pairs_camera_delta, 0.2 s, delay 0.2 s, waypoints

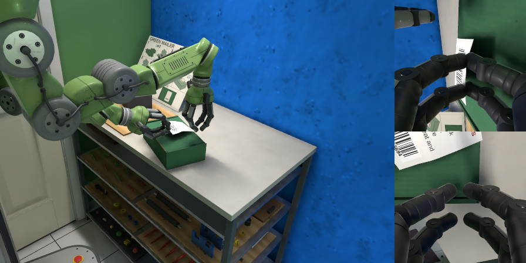R -1 -22 1063, -9 88 48, 88 -15 45, 6, tips 18 -11 147, 18 11 146, -18 11 147, -18 -11 147. L -112 -20 1087, 77 17 61, -40 88 26, 0, tips 18 10 145, 18 0 142, -18 1 141, -18 10 146. Base. Camera 1459, 6 -87 -49

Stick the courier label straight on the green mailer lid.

R: position x=+0 y=+0 z=+1 rotation rx=-0.1 ry=+0.0 rz=+0.0 grip=+1 thumb thumb_x=+0 thumb_y=+0 thumb_z=+0 index index_x=+0 index_y=+1 index_z=+1 middle middle_x=+0 middle_y=+0 middle_z=+0 ring ring_x=+0 ring_y=+0 ring_z=+0 | L: position x=-3 y=-5 z=-4 rotation rx=-0.3 ry=+3.9 rz=+2.3 thumb thumb_x=+0 thumb_y=-16 thumb_z=-8 index index_x=+0 index_y=+18 index_z=-11 middle middle_x=+0 middle_y=+18 middle_z=-11 ring ring_x=+0 ring_y=-26 ring_z=-17 | base forward=+0 left=+0 turn_left=+0.0
